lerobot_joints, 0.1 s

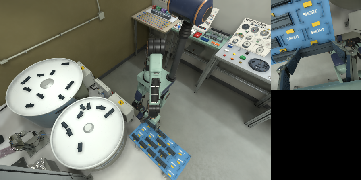R joints -37 26 4 125 -3 30 44, 323 254 5, -1 -1 -100, 0 -100 0, 99. Torso joints 424. Base. Camera 657 446 1011, -40 -41 -82, -70 72 -3
{"j1.pos": -37.4, "j2.pos": 26.3, "j3.pos": 4.0, "j4.pos": 124.6, "j5.pos": -3.3, "j6.pos": 29.8, "j7.pos": 43.7, "grip.pos": 72, "t1.pos": 423.5, "forward.pos": 0.0, "left.pos": 0.0, "turn_left.pos": 0.0}

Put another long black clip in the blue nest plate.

{"j1.pos": -37.5, "j2.pos": 27.0, "j3.pos": 3.9, "j4.pos": 124.8, "j5.pos": -3.5, "j6.pos": 28.8, "j7.pos": 43.8, "grip.pos": 68, "t1.pos": 423.5, "forward.pos": 0.0, "left.pos": 0.0, "turn_left.pos": 0.0}
